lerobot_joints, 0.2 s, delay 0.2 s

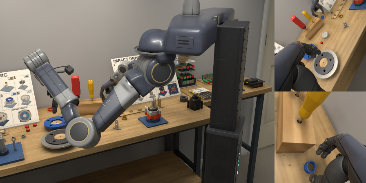R joints 54 61 -87 56 59 -40 7, 624 -379 53, -1 -1 -100, 100 0 -1, 45, tips 15 17 125, 24 77 125, 6 76 125, -10 40 66, -21 39 60. L joints 43 56 -43 89 76 -102 -43, 493 198 274, 0 0 -100, -31 95 0, 96, tips 15 12 123, 24 -105 124, 6 -105 125, -10 -40 66, -22 -39 60. Torso joints 669. Base. Camera -267 1068 743, 41 -84 -36, -90 -43 -2
{"right_j1.pos": 54.1, "right_j2.pos": 61.1, "right_j3.pos": -87.2, "right_j4.pos": 56.4, "right_j5.pos": 59.1, "right_j6.pos": -40.2, "right_j7.pos": 7.4, "right_grip.pos": 46, "right_thumb_x.pos": 14.9, "right_thumb_y.pos": 17.0, "right_thumb_z.pos": 124.7, "right_index_x.pos": 23.6, "right_index_y.pos": 76.7, "right_index_z.pos": 125.4, "right_middle_x.pos": 5.9, "right_middle_y.pos": 76.5, "right_middle_z.pos": 125.5, "right_ring_x.pos": -9.8, "right_ring_y.pos": 39.9, "right_ring_z.pos": 65.9, "right_little_x.pos": -21.4, "right_little_y.pos": 38.9, "right_little_z.pos": 59.6, "left_j1.pos": 43.2, "left_j2.pos": 56.5, "left_j3.pos": -42.9, "left_j4.pos": 88.7, "left_j5.pos": 76.3, "left_j6.pos": -102.0, "left_j7.pos": -43.4, "left_grip.pos": 100, "left_thumb_x.pos": 15.2, "left_thumb_y.pos": 11.8, "left_thumb_z.pos": 123.1, "left_index_x.pos": 23.7, "left_index_y.pos": -105.4, "left_index_z.pos": 124.0, "left_middle_x.pos": 6.2, "left_middle_y.pos": -105.3, "left_middle_z.pos": 125.3, "left_ring_x.pos": -10.1, "left_ring_y.pos": -40.2, "left_ring_z.pos": 66.2, "left_little_x.pos": -21.5, "left_little_y.pos": -39.1, "left_little_z.pos": 59.6, "t1.pos": 668.7, "forward.pos": 0.0, "left.pos": 0.0, "turn_left.pos": 0.0}

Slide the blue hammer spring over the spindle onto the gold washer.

{"right_j1.pos": 52.8, "right_j2.pos": 59.0, "right_j3.pos": -87.0, "right_j4.pos": 53.1, "right_j5.pos": 59.0, "right_j6.pos": -37.6, "right_j7.pos": 5.7, "right_grip.pos": 46, "right_thumb_x.pos": 15.1, "right_thumb_y.pos": 17.2, "right_thumb_z.pos": 124.9, "right_index_x.pos": 23.6, "right_index_y.pos": 76.5, "right_index_z.pos": 126.0, "right_middle_x.pos": 5.9, "right_middle_y.pos": 76.5, "right_middle_z.pos": 125.4, "right_ring_x.pos": -9.8, "right_ring_y.pos": 40.3, "right_ring_z.pos": 65.7, "right_little_x.pos": -21.2, "right_little_y.pos": 39.0, "right_little_z.pos": 58.9, "left_j1.pos": 43.2, "left_j2.pos": 56.5, "left_j3.pos": -42.9, "left_j4.pos": 88.6, "left_j5.pos": 76.3, "left_j6.pos": -102.0, "left_j7.pos": -43.4, "left_grip.pos": 81, "left_thumb_x.pos": 14.8, "left_thumb_y.pos": -1.4, "left_thumb_z.pos": 124.3, "left_index_x.pos": 23.8, "left_index_y.pos": -89.5, "left_index_z.pos": 125.2, "left_middle_x.pos": 6.4, "left_middle_y.pos": -94.3, "left_middle_z.pos": 125.4, "left_ring_x.pos": -10.2, "left_ring_y.pos": -40.2, "left_ring_z.pos": 65.5, "left_little_x.pos": -20.8, "left_little_y.pos": -39.4, "left_little_z.pos": 59.0, "t1.pos": 668.7, "forward.pos": 0.0, "left.pos": 0.1, "turn_left.pos": 0.0}
